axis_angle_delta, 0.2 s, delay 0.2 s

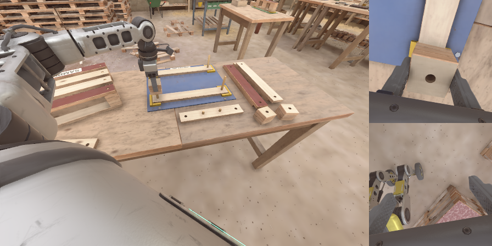R 262 -385 312, 0 0 -100, 0 -100 0, 110. L 470 389 99, 0 0 -100, -77 -64 0, 54. Base. Head 29 52. Camera 106 36 434, 54 30 -78, 48 -88 0

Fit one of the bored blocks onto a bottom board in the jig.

right position: 0.0 0.0 0.0
left position: 0.0 0.0 -4.3; rotation: 0.09 -0.99 -0.06 0.1; gripper: 4.4
base: 0.0 0.0 0.0
